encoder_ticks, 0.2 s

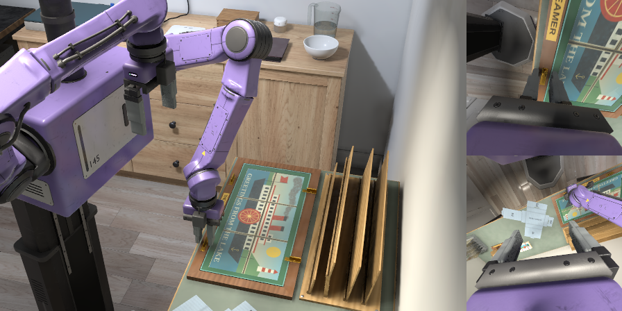R joints 147 30 85 110 104 119 -140, 291 -44 504, 0 0 -100, 0 100 0, 94. L joints 117 5 26 131 -104 -31 52, 287 122 28, 0 0 -100, 98 20 0, 24. Torso joints 844. Base. Camera 837 -778 1068, -37 72 -59, 89 45 -1
3716,2392,3018,3295,3230,3399,458,94,3378,2101,2343,3533,869,1693,2638,24,844,0,0,2048

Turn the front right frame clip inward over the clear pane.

3716,2393,3018,3296,3230,3399,458,94,3367,2101,2341,3527,858,1691,2647,24,844,0,0,2048
